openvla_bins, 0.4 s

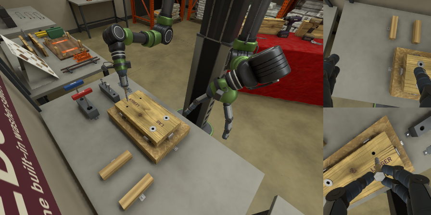R -189 -111 747, -2 68 73, -30 -70 64, 10, tips 0 -12 145, 12 16 146, -12 14 146. L 152 49 494, -32 86 40, -77 -48 43, 126, tips 0 75 145, 12 -73 147, -12 -74 147. Base. Camera 1525, 2 -68 -73

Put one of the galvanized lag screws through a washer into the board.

175 168 89 128 133 133 0 128 128 128 128 128 128 128 128 128 128 128 128 128 128 128 255 128 128 128 128 128 128 128 128 128 128 128 128
